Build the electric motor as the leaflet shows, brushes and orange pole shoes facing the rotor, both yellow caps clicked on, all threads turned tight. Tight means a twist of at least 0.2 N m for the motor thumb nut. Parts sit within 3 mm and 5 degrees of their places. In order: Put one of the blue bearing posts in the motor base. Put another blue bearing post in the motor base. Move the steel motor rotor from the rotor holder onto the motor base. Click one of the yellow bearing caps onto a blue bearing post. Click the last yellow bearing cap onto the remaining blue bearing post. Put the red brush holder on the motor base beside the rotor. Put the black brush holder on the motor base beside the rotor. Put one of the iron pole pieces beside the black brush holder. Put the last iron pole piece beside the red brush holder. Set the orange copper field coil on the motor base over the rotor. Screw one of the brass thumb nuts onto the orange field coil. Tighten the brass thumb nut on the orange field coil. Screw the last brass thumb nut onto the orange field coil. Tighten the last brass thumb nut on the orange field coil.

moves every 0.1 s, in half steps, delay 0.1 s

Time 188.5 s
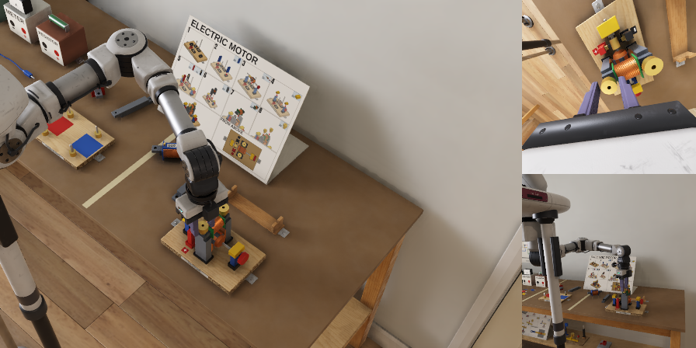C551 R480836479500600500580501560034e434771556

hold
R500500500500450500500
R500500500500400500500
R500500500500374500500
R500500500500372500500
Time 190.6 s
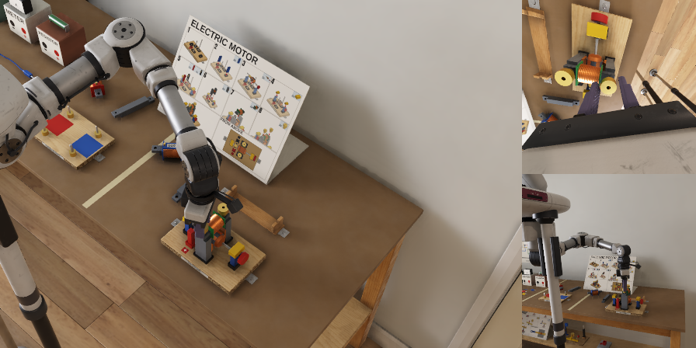C551 R480836479500600500486500401034e434762555

R500498500500372500500
R500500500500372500500
R500500500500372500500
R500500500500376500500
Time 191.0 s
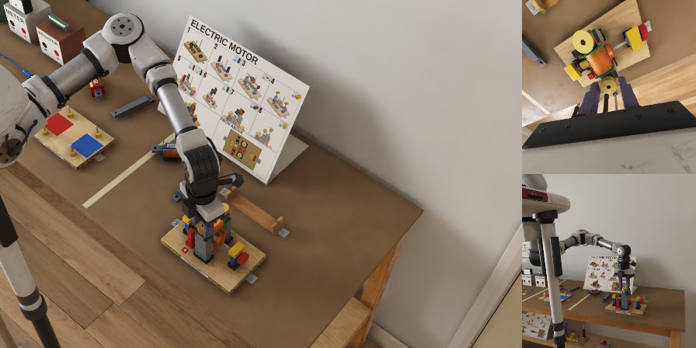C551 R480836479500600500569501428034e434758554

R500500498498388500500
R500500500500404500465
R500500500500432500500
R500498500500458500500
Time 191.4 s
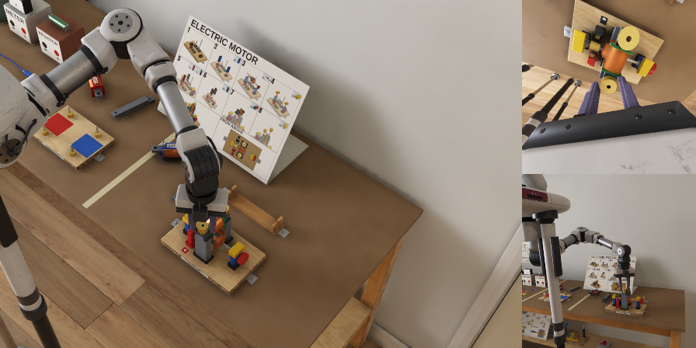C551 R480836479499600500600501498034e434753552

R500498500500480500500
hold
hold
hold
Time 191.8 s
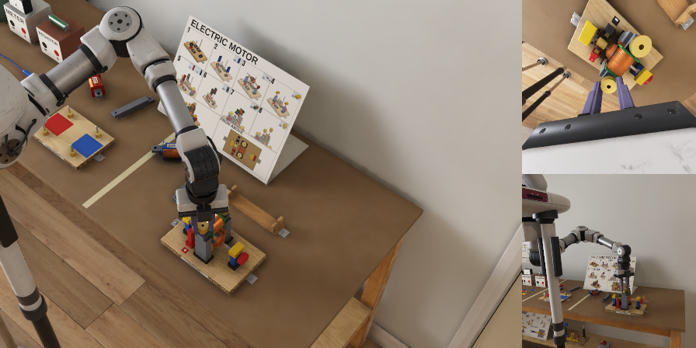C551 R480836479499600500598500518025e434752552

hold
R500500500500550500500
R500500500500600500500e501524510
R500500500500626500500
R500500500500626500500
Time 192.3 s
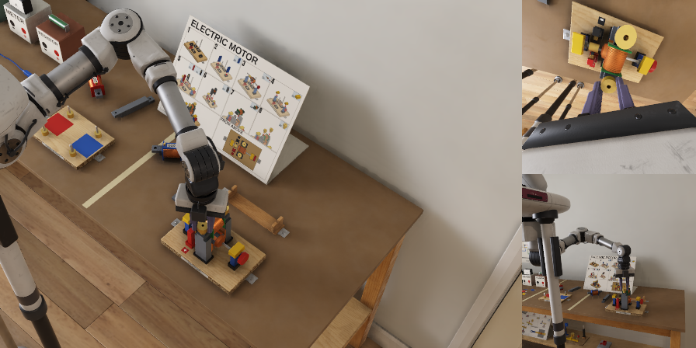C551 R480836479499600500597501474025e434754553

R500500500500626500500
R502500500500628500500
R502500500500628500500
R502500500500628498500
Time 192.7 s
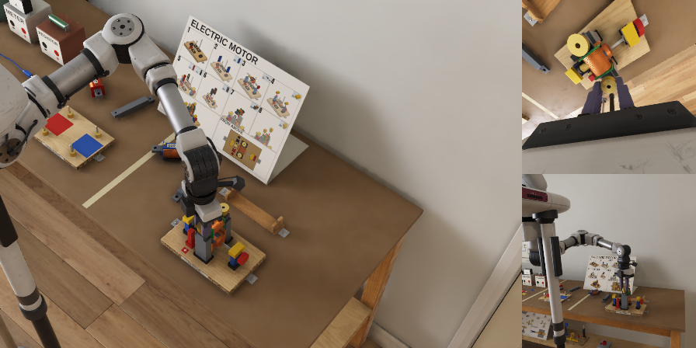C551 R480836479499600500540500408025e434759554

R502500500502628498500
R502500500502628500500
R502500498500628500500
R502500498500628500500
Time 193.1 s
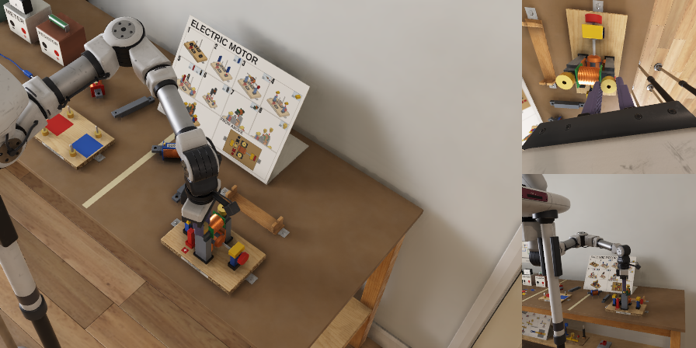C551 R480836479500600500464500407025e434762555

R502500498500628498500
R502500498500628500500
R502500498500628500500
R500500496500628498500e502516500
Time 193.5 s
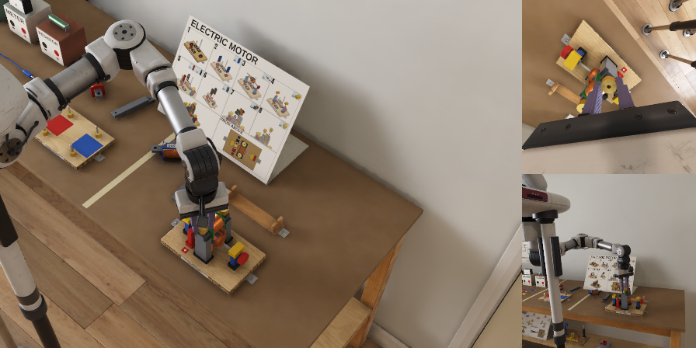C551 R480836479500600500405500470025e434765556

R500500496500628498500
R500500496500628500500
R500500496500628500500
R500500498500628500500
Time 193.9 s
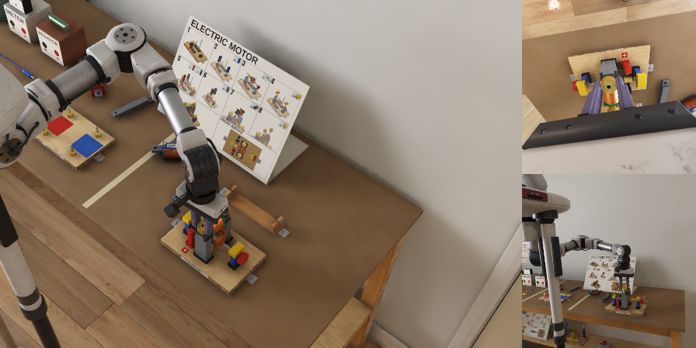C551 R480836479500600500424500565025e434767556

R498500498500628500500
R498500498500628500500
R498500498500628500500
R498500498502626500500
